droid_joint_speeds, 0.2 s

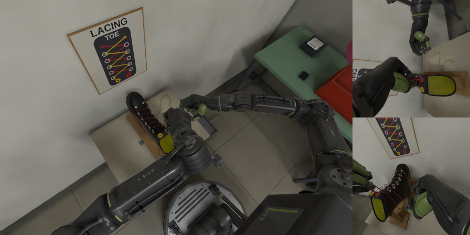R joints 49 60 -58 116 65 -31 73, 489 -107 178, 1 82 -57, 100 -1 0, 5, tips 17 33 106, 18 62 108, 6 43 74, -9 40 66, -21 39 60. L joints 87 23 -77 118 48 -84 28, 467 -10 250, 43 24 -87, -57 82 -5, 0, tips 15 -37 124, 16 -53 126, 7 -44 67, -10 -42 59, -22 -41 54. Torso joints 234. Base. Camera 314 154 800, 27 -34 -90, -62 -78 11

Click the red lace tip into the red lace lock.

[0.00, 0.00, 0.00, 0.00, 0.00, 0.00, 0.00, 0.95, 0.000, 0.000, 0.000, 0.000, 0.000, 0.000, 0.000, 0.000, 0.000, 0.000, 0.000, 0.000, 0.000, 0.000, 0.000, 0.00, 0.00, 0.00, 0.00, 0.00, 0.00, 0.00, 1.00, -0.005, 0.001, -0.003, 0.000, 0.000, 0.000, 0.000, 0.000, 0.000, 0.000, 0.000, 0.000, 0.000, 0.000, 0.000, 0.000, 0.000, 0.000, 0.00]
